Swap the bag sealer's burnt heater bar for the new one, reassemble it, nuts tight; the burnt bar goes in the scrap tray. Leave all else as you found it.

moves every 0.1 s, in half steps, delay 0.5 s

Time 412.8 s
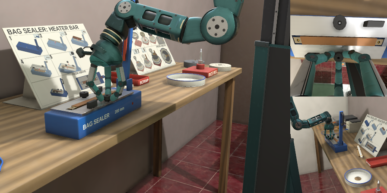C515 R472561481500600501577500564023t500479652i518510652m485509652e548511466

R500500498500530500500t500498500i501501500
R500500498500578500500t500497500i502501500m499500499
R502500500500604498500t500497500i502501500m499501499
R502500500500612500500t500496500i504502500m498501499
R500500500502614500500
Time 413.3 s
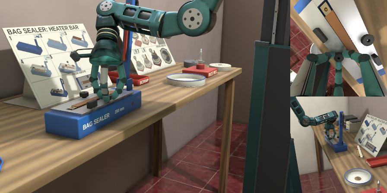C515 R472561482499600500503500600023t500480652i518510652m484509652e534506473

R500500500502612502500t500500501i500500501m499500501
R500500498502610502500t500504501i497498501m502499501
R500500500502608502500t500504500i496498500m503498501
R498500500500578502500t500506500i495497500m504498500
R500500500500532502500t500503499i497498499m502499499
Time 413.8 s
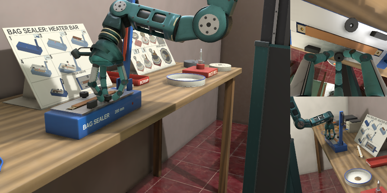C515 R472561481500600500572500570031t500476652i521512652m481511652e543510469

R502500500500478500500t500506498i493496497m506496497
R502500500502430500500t500507497i491495496m508495496
R502500500500400500500m507496497
R500500500500390500500t500508497m507496497
R500500500500388500500
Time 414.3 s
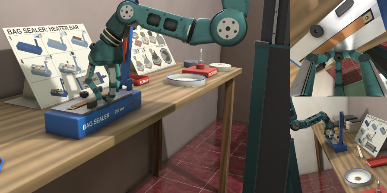C515 R472561481500600500600500495025t500479653i519511653m483510653e552512463

R500500500500388500500
R500500500500388500500
R500500500500388498500
R500500498498414498500t500503498i496497498m503498498
Rt500499500i499500500m501500500
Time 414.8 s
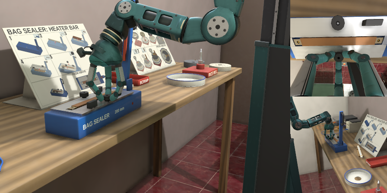C515 R472561481500600501585500552022t500480653i517510652m485509652e548511466

R500500498500518498500i501500500m499500500
R500500498502570500500t500498500i502501500m499500500
R502500498500602500500t500498500i502501500m499501500
R502500500500612500500t500497500i502501500m498501499
R500500500500614500500t500495500i504502500m496503500
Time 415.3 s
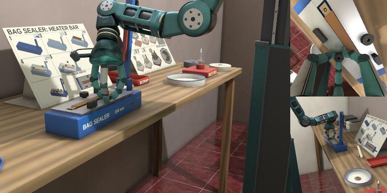C515 R472561482499600500503500600022t500481652i518510652m484509652e534506473

R498498500502612502500
R500498500502612502500t500505500i495497500m503498501
R500500500503610504500t500505500i495497500m504498500
R498498498501588504500t500505500i495497500m504497500
R498498500501546504500t500502499i498499499m502499499
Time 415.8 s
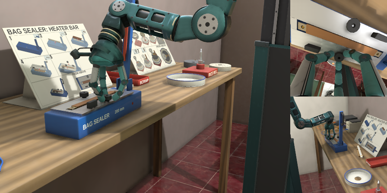C515 R472561481501600500568499573029t500477652i520512653m482511652e543509469

Rt500504498i494496496m505497497
Rt500505498i492496496m506497497
Rt500503498i495497497m504498498
hold
Rt500503499
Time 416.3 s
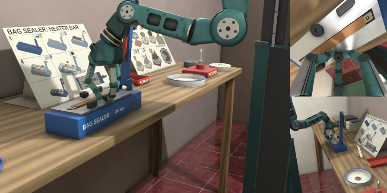C515 R472561481500600500600500492025t500479653i519511653m483510652e552512463

R500498500500498500500
R500498500500490498500
R500498500500458498500
R502500500500420500500
R502500500500396500500
R500500500500388500500t500504498i494496497m505498498
R500500500500388500500t500505498i493496497
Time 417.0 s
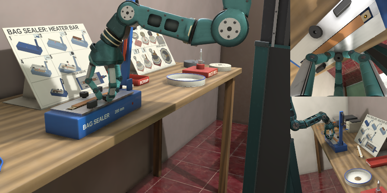C515 R472561481499600500600501491023t500480652i518510652m484509651e553512463

R500498500500388500500i492496497m505497498
R500498500500388500500
R500498498498390498500i493496497m505498498
R500498498498426498500t500501499i497498499m502499499
R500498498500476500500t500499500i501500500m500500499
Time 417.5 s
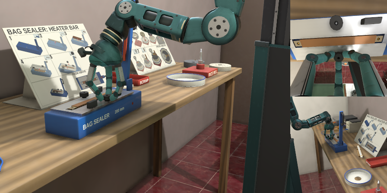C515 R472561481500600501582500557022t500480652i518510652m484509651e547511467

R500500498502536500500t500498500i501501500m499500500
R500500498500582500500t500498500i502501500m499501500
R502500500500606500500t500497500i502501500m499501500
R502500500500612500500t500497500i503502499m498501499
R500500500500614500500i502501500m498501500
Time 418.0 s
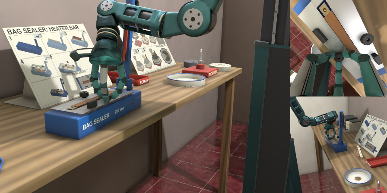C515 R472561482499600499504501600023t500480652i518510652m484509652e533506473

R500500500500612502500t500500501i499499500m500500501
R500500498502610502500t500503501i497498501m502499501
R500500498502606502500t500504501m503498501
R498498500502574502500t500505500i496498500m504498500
R500498500500528502500t500502499i497498499m502499499
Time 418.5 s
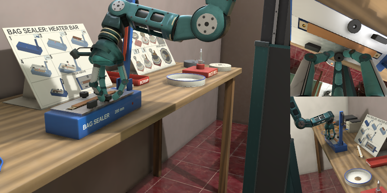C515 R472561481500600500557500582028t500477652i520512652m482511652e544510469

R500500500500472500500t500505497i493496496m506497496
R502502500500426500500m505497497
R500500500500400500500t500507498i493496497m506497498
R500498500500390500500i493496497
R500498500500388500500t500507498i492495497m506496498
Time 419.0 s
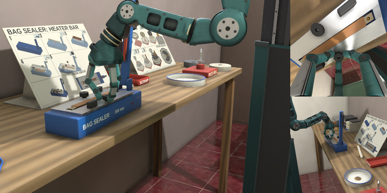C515 R472561481500600500600500498026t500478653i519511653m482510653e552512463

R500500500500388500500
R498500500500388500500
R498500500498388500500
R500500498498418498500t500503499i496498499m503498499
Rt500499500i501500500m501500500
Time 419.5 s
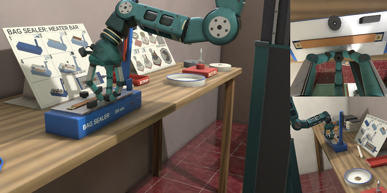C515 R472561481500600501584500554022t500480652i518510652m485509652e548511466

R500500498502524498500m499500500
R500500498502576500500t500498500i501501500m499501500
R502500498500604500500t500497500i502501500m499501499
R502500500500612502500t500496500i503502500m498501499
R500500502500614502500t500496500i504502500m495503500
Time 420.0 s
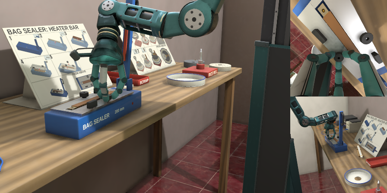C515 R472561482499600499506501600022t500481652i518510653m484509652e534506473

R500500500502614502500t500499500i500500499m498501501
R500500500502612500500t500505500i495497500m503498501
R500500500500608502500i495497500m504498500
R498498500501582504500t500505500i496498500m505497500
Rt500503499i498499499m503498499
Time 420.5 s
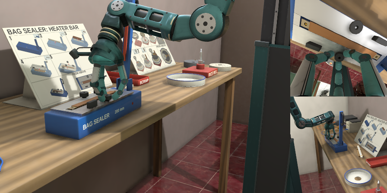C515 R472561481500600500562500578028t500477653i521512653m482510652e543509469

R500500500502484500500t500505498i494496497m506497497
R500500500502434500500t500505497i493496496m506497496
R500500500500402500500m505497497
R500500500500392500500i495497497m504498498
R500498500500390500500i494497497
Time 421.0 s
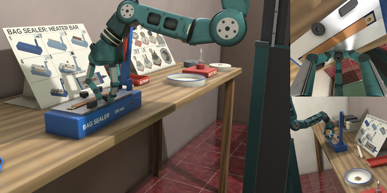C515 R472561481500600500600500496025t500479653i518511653m483510653e553512463

R500498500500388500500t500505498i493496497m505497498
R498500500498386500500
R498498500498388498500
R500498498500410498500t500503499i496498498m503498498
R500498498500454500500t500501500i499500500m501500500
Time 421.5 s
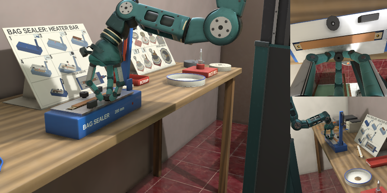C515 R472561481500600501591500541022t500480652i518510652m485509651e548511466

R500498498500510500500t500499500i501500500m499500500
R500500498500566500500t500498500i502501500m499500500
R502500500502600498500t500497500i502501500m499501499
R502500500500610500500t500496500i503502500m499501499
R500500500500612500500i503502500m498501500
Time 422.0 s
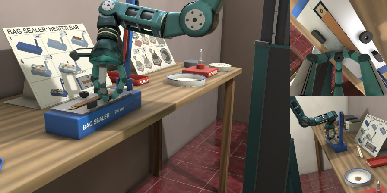C515 R472561482499600500508500600022t500480652i518510652m484509652e534506473

R500502500500614502500t500498500i502501500m496502500
R500500500502612502500t500504500i496498500m502499501
R500500500502608502500i496498500
R498498498502590502500i496498500
Rt500499500i496498500m503498500
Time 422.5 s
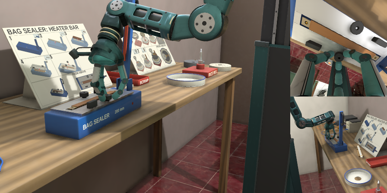C515 R472561481500600500559500581028t500477652i520512652m482510652e542509469

R500500500500496502500t500502499i497498499m503498498
R502502500500444500500t500505498i493496497m506496497
R502500500500408500500t500503499i497498498m503498498
R500500500500392500500t500503499m502499499
R498500500500388500500t500504499i496498498m503499499
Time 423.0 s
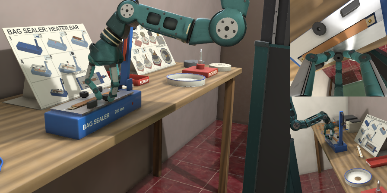C515 R472561481500600500600500504026t500478652i519511652m482510653e552512463

R498500500500388500500i495497497m503498498
R498500500500388500500t500504498i494496497m504497498
R498500500500388498500t500505498i493496497m505497497
R498498498498402498500t500503499i495497498m504498498
R498498498498446498500t500501500i499499500m501500500
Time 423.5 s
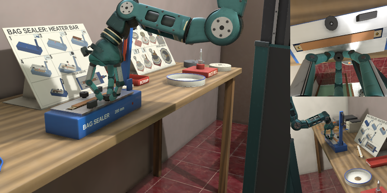C515 R472561481500600501588500547023t500479652i518510652m485509652e549511466

R498500498500498500500t500499500i501500500m499500500
R500500498502554500500t500498500i502501500m499500500
R502500500502594500500t500497500i502501500m499500499
R502500500500612500500t500496500i503502500m499501499
R500500500500614500500m498501500
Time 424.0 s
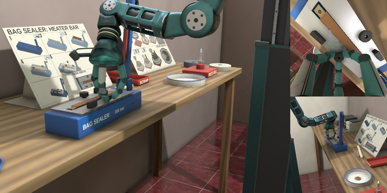C515 R472561482499600500510500599023t500480652i518510652m484509651e535507473

R500500500500612500500t500498500m496502500
R500500500502612502500t500503500i497498500m501499501
R500500500502608502500t500504501
R500500498502596502500
R498498498500560502500t500499500i496498500m503498500
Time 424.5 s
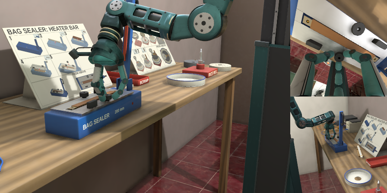C515 R472561481500600500556500583028t500477652i521512652m482510651e542509470

R498500500500522502500t500502499i499499500m501499500
Rt500506498i495497498m505497498
Rt500506498i494497497m505497497
Rt500504499i496497498m504498498
Rm504498498
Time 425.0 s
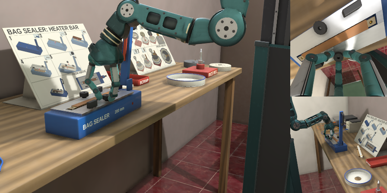C515 R472561481501600500600499500026t500478653i519511652m482510652e552512463

R502500500
R502502500
Rt500504498
hold
hold
Rt500505498i494497497m505497498
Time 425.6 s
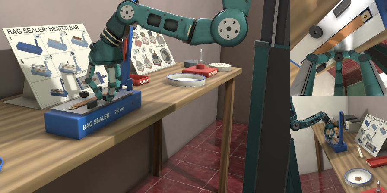C515 R472561481500600500600500490023t500480652i518510652m484509652e553512463

R502500500500498500500t500506498i493496497
R502500500500488500500m506497497
R502502500500452498500
R502502500500416498500i494497497
R502500500500394500500
R502500500500388500500
R500502500500388500500
R500500500498388500500
R500500500498388498500
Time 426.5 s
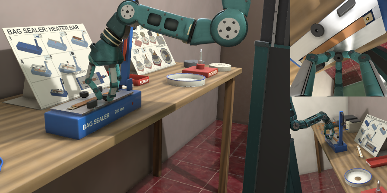C515 R472561481500600500600500505022t500480652i517510652m485509651e552512463

R500500500500394498500t500504498i494497498m504498498
R500500498500432498500t500502499i498499499m502499499
R500500498500480498500t500499500i501500500m499500500
R500500500500540500500t500498500
R500502500500586500500t500498500i502501500m499501500
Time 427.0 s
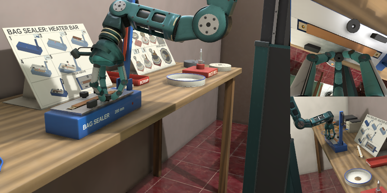C515 R472561481499600501559500581022t500480652i518510652m485509651e542509470

R502500500500608500500t500497500i502501500m498501500
R500498500500612502500t500497500i503502500m497502500
R500498498500612502500i502501500m498501500
R500500498500612502500t500501501i499500501m500500501
R498500500502610502500t500504501i497498501m502499501
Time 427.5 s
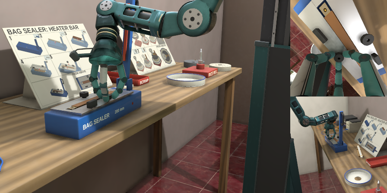C515 R472561482500600500514500599025t500479652i519511652m483510652e535507473

R498500500502604502500m503498501
R498498498500568502500t500501500i495497500m504498500
R500498498500522502500t500503499i497498499m502499499
R502500500500468500500t500506497i494496497m505497497
R502500502500422500500i495497497
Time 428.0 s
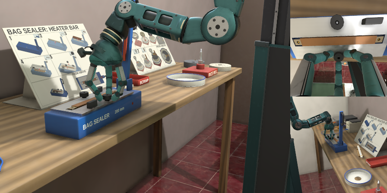C515 R472561481501600500591500541031t500476652i522512652m480511652e549511466

R500500500500398500500t500507497i494497497m505497498
R500500500500390500500t500508497i494496497m505497498
R500498500500386500500i493496497m506496498
R500498500500386500500i492495496m506496497
R500500500500388500500
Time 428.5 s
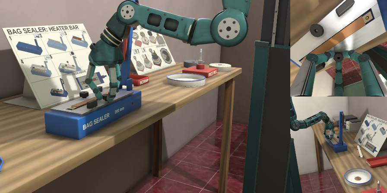C515 R472561481500600500600500502023t500479653i518510653m484509652e553512463

R500498500498390498500i492496497
R500498498498424498500t500503499i497498499m503498499
Rt500499500i501500500m500500501
R500500498500528500500m499500500
R500500498502578500500t500498500i502501500m499501500
